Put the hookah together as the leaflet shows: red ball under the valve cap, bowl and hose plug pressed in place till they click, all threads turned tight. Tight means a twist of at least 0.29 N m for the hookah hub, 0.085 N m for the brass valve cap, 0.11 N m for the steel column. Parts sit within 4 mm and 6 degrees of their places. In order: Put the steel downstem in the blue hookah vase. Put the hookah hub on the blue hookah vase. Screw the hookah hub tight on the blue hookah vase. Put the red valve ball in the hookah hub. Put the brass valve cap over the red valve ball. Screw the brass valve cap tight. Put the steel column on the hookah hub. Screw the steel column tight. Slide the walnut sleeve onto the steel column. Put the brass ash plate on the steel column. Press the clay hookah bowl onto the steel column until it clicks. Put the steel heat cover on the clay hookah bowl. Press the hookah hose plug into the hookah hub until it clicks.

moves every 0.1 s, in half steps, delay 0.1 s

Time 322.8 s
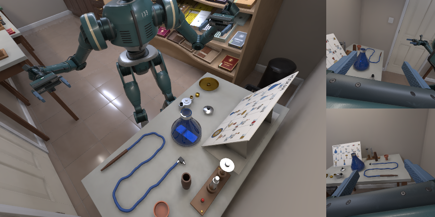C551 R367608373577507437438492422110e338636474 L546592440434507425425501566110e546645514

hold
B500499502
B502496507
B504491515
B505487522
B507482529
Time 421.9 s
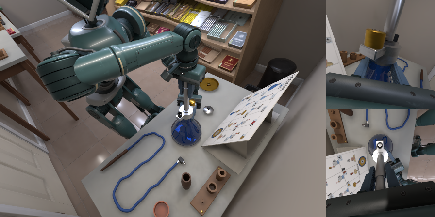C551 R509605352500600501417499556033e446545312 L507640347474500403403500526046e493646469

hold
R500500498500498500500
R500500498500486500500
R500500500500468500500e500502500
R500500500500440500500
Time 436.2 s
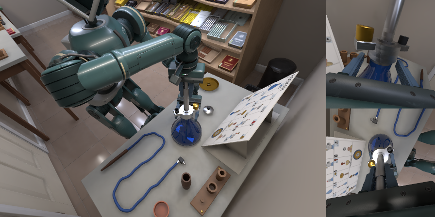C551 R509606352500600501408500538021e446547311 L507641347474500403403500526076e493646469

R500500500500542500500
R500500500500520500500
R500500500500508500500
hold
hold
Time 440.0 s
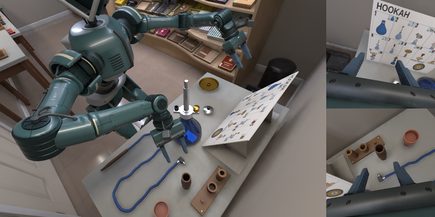C551 R498640304526583450410501456061e426568292 L582616403548577458433501426076e520596489

hold
R500500498500500500500
hold
hold
R505514490
R511530479500502498500
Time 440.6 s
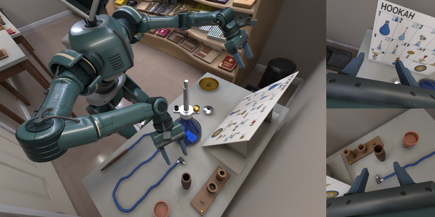C551 R498641304526582449411500455061e426570291 L583616403548577458434501425076e520596488

R513538475 L500500500
R511538477e506524498
R511536479e502532496
R511536477
R511538477
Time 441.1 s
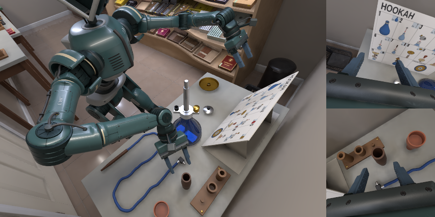C551 R501651297525582449410501456061e427577291 L583616403548577458434501425076e520596488

R511538477
R511538477
R511536477
R511534479
R509532480
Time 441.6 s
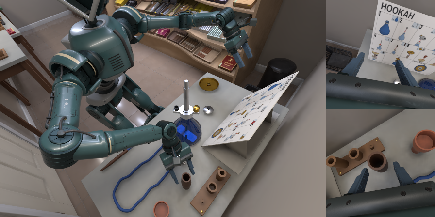C551 R504661291525582449410501456061e430582291 L583616403548577458434501425076e520596488

R507524486
R504514492
R502506496
hold
hold
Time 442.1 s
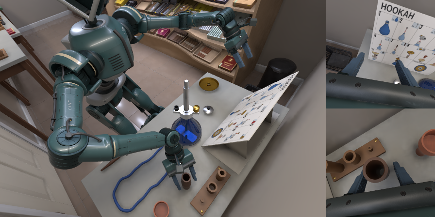C551 R505666288525582449410501456061e431583292 L583616403548577458434501425076e520596488

hold
R500500500500500500460
R500500500500500500460
R500500500500500500460
R500500500500500500460
R500500500500500500460
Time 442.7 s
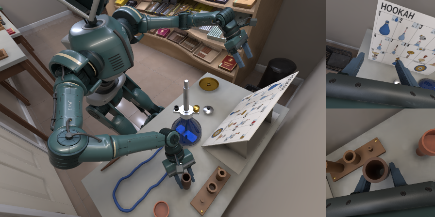C551 R505666288526582449410501456039e431583292 L583616403548577458434501425076e520596488

R500500500500500500490
R500500500500500500490
R500500500500500500490
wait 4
R500488500
R500472500
R502448504500498500500e488470497
R500428508500494500500
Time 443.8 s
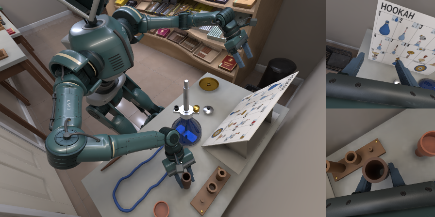C551 R505662288526582449410501456039e429580291 L583616403548577458434501425076e520596488

R499412516500488500500
R497404524500484500500
R498398530500480500500
R498394534498478502500e468462498
R498394534498476502500e472464500
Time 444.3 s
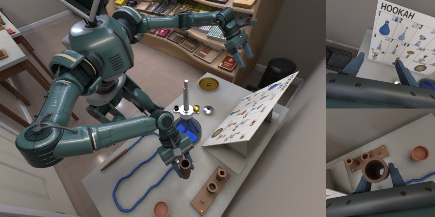C551 R505637294533582454418501443039e420571290 L583616403548577458434501425076e520596488

R498394534500476500500e472466502
R498396534502476500500e478468505
R498394534500478500500e480470505
R498394536500478500500e484470505
R498396536500476500500e488470507
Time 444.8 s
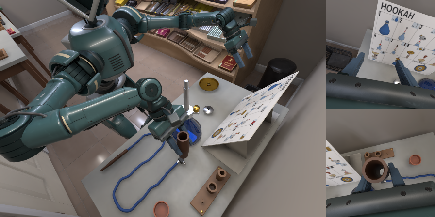C551 R504608304542582461432500426039e414563291 L583616403548577458434501425076e520596488

R498400540500472500500e490472507
R497406546500468500500e493472510
R497410556500462500500
R496416564500458500500
R494426570500454500500
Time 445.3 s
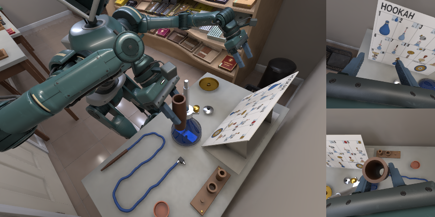C551 R503582317552582476458500409039e412555293 L583616403548577458434501425076e520596488

R494436570500454500500
R495454554500464500500
R498472536500476500500
R499488518500488500500
hold
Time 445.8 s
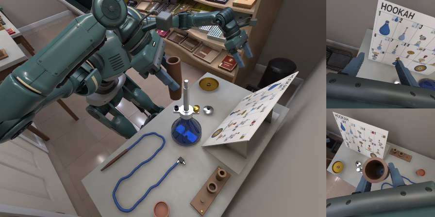C551 R501569331557582493489500401039e413552295 L583616403548577458434501425076e520596488

hold
hold
R505502510502500500500
R513502525
R524504545e529474518
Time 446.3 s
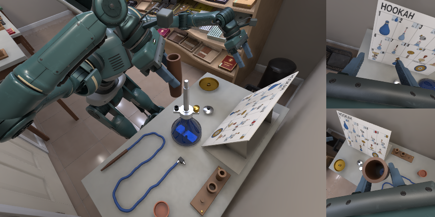C551 R502569333557582495490501401039e415551295 L583616403548577458434501425076e520596488

R531506560
R534506568
R533508564
R523510547
R514512529
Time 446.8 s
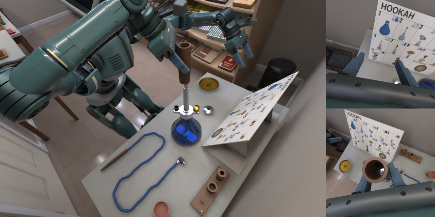C551 R510571349557582494490500401039e426544302 L583616403548577458434501425076e520596488

R507518512
R502528504
R498540500
R498548500e496512492
R500554500e498514492
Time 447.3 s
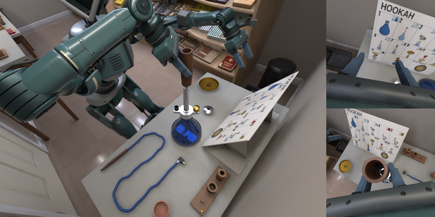C551 R511580351557582494490500401039e428546301 L583616403548577458434501425076e520596488

R500554500e501516490
R500554500
R500556500
R500556502
R498556500
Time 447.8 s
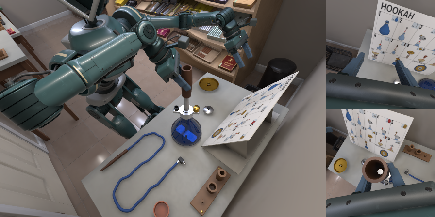C551 R511595351557582494490500401039e429551299 L583616403548577458434501425076e520596488

R498554500
R500554500
R500550500e506514496
R500546500e506512496
R500534500e504510496
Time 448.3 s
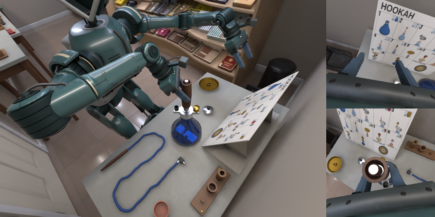C551 R512609351557582494489501401039e431556298 L583616403548577458434501425076e520596488

R500524500
R500516502
R500510500
hold
hold
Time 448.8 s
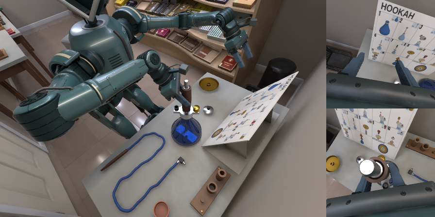C551 R512613351557582495490501401039e432558297 L583616403548577458434501425076e520596488

hold
R500502500500500502522
hold
R500500500500500500500
hold
hold
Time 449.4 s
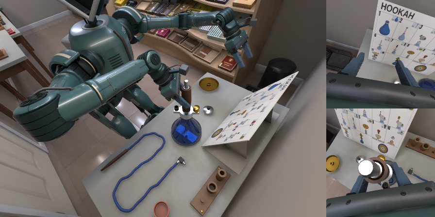C551 R511613351557582495489501401061e432558297 L583616403548577458434501425076e520596488

R500500500
hold
hold
R494490500 L483510519502494502474
R488476501 L468520540502488502500
R478456503 L457526554502486502500
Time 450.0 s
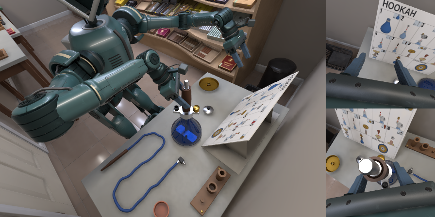C551 R510611351557582495489501401061e431557297 L579618407549578461437501422062e519597493

R468442504 L455528556502486504500
R462432504 L453534556504486504500
R462428504e464472502 L455538552504486504500
R462428504e464472504 L457544550502486504500
R464432500e466478502 L461548546502486504500
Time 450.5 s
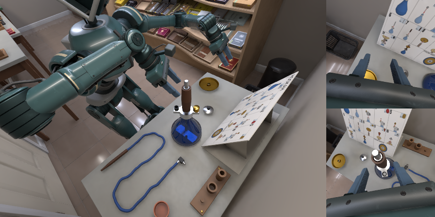C551 R500593352557582495490501401061e422551297 L567627422551580470448501415050e512601507

R469442486500502500500 L464554540502488504500
R476456467500504498500 L464560536502490502500
R483478439500508498500 L466566534502490502500
R493500415498512496500 L468566532502490504500
R501526402498514496500 L470568530502490504500
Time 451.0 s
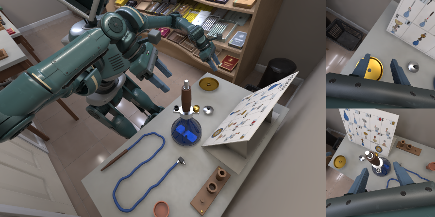C551 R494584340558581491484501401061e410555293 L557644432552582476457501410050e505605516

R504544398498514496500 L468568530502492502500
R503560402498514494500 L468568532502492502500
R503572410498512494500 L470564530500492502500e479506521
R505578416498510496500 L475558527500492502500
R504576424498510496500e464540496 L479548521502492502500
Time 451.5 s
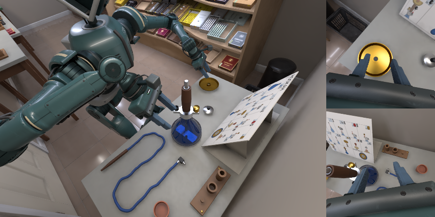C551 R496600314560578484473501404061e398571288 L549661440552583481464501407050e499608523

R501558444498508496500e474522501 L483534515
R500536466498506498500e484516499 L489520509500498502500
R501516484e496508500 L496510506
hold
hold
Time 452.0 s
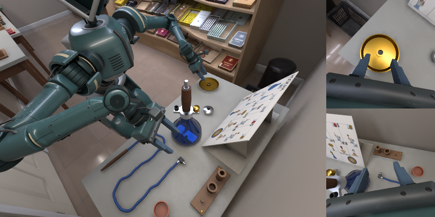C551 R496609306561577480469500405061e394575288 L546666442552584482467501406050e497609524

hold
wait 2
L510514495
L521530491
L525538489
L525538491
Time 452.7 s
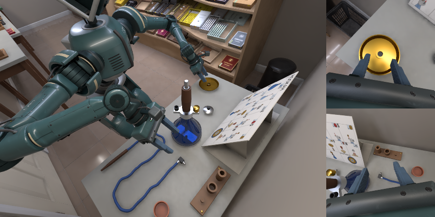C551 R496609306561577480468500405061e394575288 L549670441551584482467501406050e498612521

L522536493
L520532495
L516524495
L510514497
L504506498
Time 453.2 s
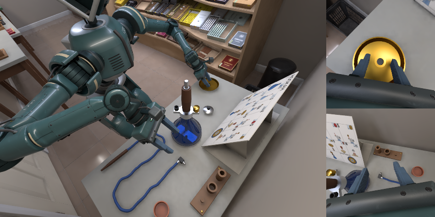C551 R496609306561577480469500405061e394575288 L555679439551584482467501406050e499615517

hold
hold
L500500500500500498460
L500500500500500498460
L500500500500500500460
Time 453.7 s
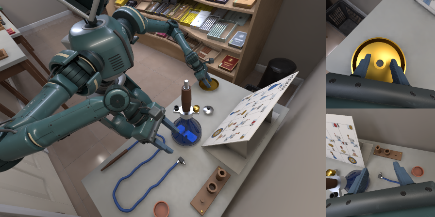C551 R496609306561577480469500405061e394575288 L555679439552583482467501406039e499616517

L500500500500500500461
hold
hold
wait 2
L500488500
L500472500
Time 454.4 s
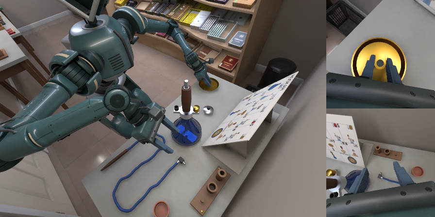C551 R496609306561577480469500405061e394575288 L555679439552584482467501406026e499616518

L498450496
L495432490500502500500
L487418475500508502500
L484410463500512500500e521470491
L478406455500514500500
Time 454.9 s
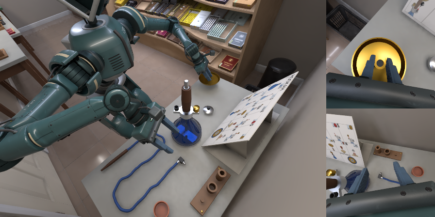C551 R496609306561577480468500405061e394575288 L553660435551584480462501408026e502610518

L475404451500514500500
L475404449500514500500
L475406451500514500500
L475406451498516500500
L475406449498516500500
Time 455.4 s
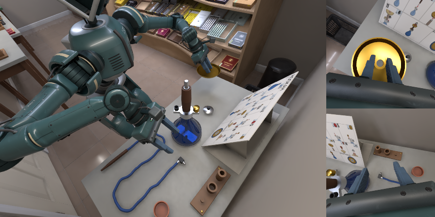C551 R496609306561577480468500405061e394575288 L546634421548584473450501414026e510604509

L475404449500516500500
L475404449500514500500e533460448
L473408448500516500500e531456446
L471412444500516500500e527456441
L469420440500518500500
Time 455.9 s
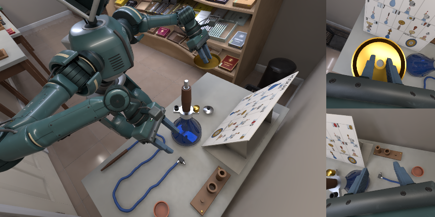C551 R496609306561577480468500405061e394575288 L539609407543584466437501422026e519593495

L467424436500520500500
L466434434500520500500
L466436430498520500500
L462442424498522500500
L458448422500524500500
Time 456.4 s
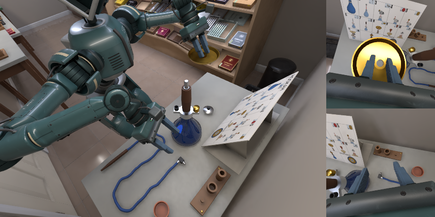C551 R496609306561577480468500405061e394574288 L530591388536584459424501436026e522582475

L458456422500524500500
L462460426498522500500
L471470446498518500500
L482480465500512498500
L493492484
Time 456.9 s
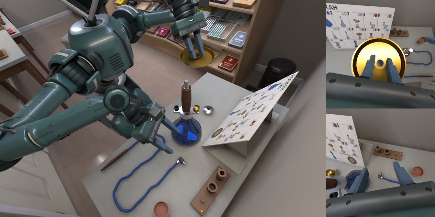C551 R496609306561577480468500405061e394574288 L521582372528584453413501450026e521575460

L498498496
hold
hold
L496500492
L489502479
L480504461498500500500
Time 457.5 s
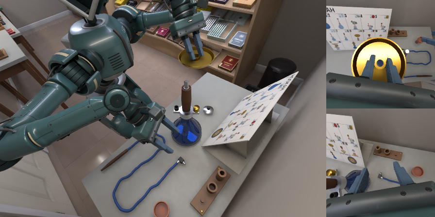C551 R496609306561577480468500405061e394574288 L520582369528584453413501451026e521575457

L473504446
L469506436
L468506432
L471506442
L476506455
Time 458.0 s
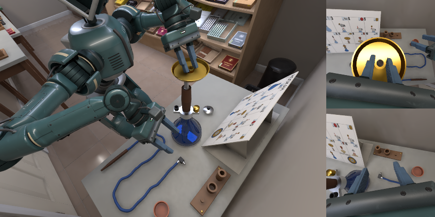C551 R496609306561577480468500405061e394574288 L512584353528583453413501450026e516572443

L486508471
L493514486
L498520496
L498522500
L500520502
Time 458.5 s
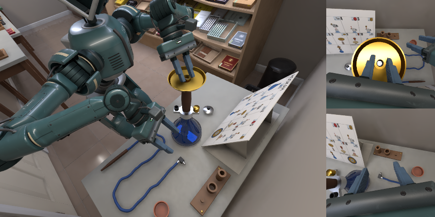C551 R496609306561577480469500405061e394574288 L510588349528583452413501450026e515574440

L500520500
L500520500
L500518500
L500516502
L500516502
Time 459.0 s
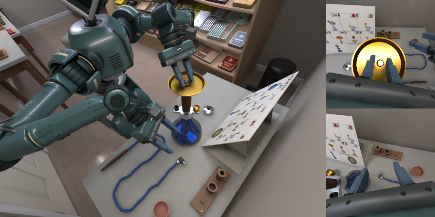C551 R496609306561577480468500405061e394574288 L510593349528583452413501451026e516577441

L500512500
L500506500
L500502500
hold
hold
L500500500500500500524
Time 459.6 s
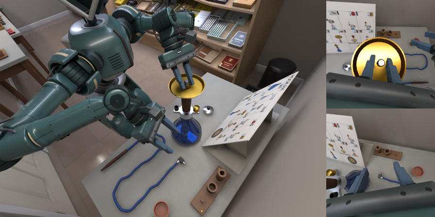C551 R496609306561577480468500405061e394574288 L510595349528583452413501450026e516578442

hold
hold
hold
hold
hold
